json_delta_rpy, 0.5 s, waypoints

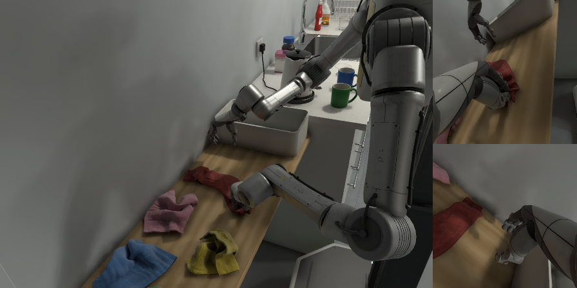R 589 -40 91, -1 0 -100, 100 7 -1, 59, tips 12 13 134, 25 88 136, 6 89 135, -11 89 132. L 416 220 15, 7 -9 -99, -61 78 -12, 0, tips 19 -49 131, 24 -64 135, 6 -61 134, -11 -58 131. Camera 139 1014 818, 35 -77 -54, -92 -38 -6

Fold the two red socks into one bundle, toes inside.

{"right": {"position": {"x": 0.4, "y": 0.2, "z": -0.2}, "thumb": {"thumb_x": 0.3, "thumb_y": -0.2, "thumb_z": 0.0}, "index": {"index_x": 0.0, "index_y": -0.1, "index_z": 0.0}, "middle": {"middle_x": 0.0, "middle_y": -0.2, "middle_z": 0.0}, "ring": {"ring_x": 0.0, "ring_y": -0.1, "ring_z": 0.0}}, "left": {"position": {"x": 3.7, "y": -3.6, "z": 8.8}, "rotation": {"roll": 3.5, "pitch": 2.9, "yaw": 0.1}, "thumb": {"thumb_x": 2.0, "thumb_y": -21.9, "thumb_z": -11.0}, "index": {"index_x": -2.2, "index_y": 19.3, "index_z": -8.1}, "middle": {"middle_x": -0.4, "middle_y": 5.0, "middle_z": -2.7}, "ring": {"ring_x": 0.0, "ring_y": 0.1, "ring_z": 0.0}}}
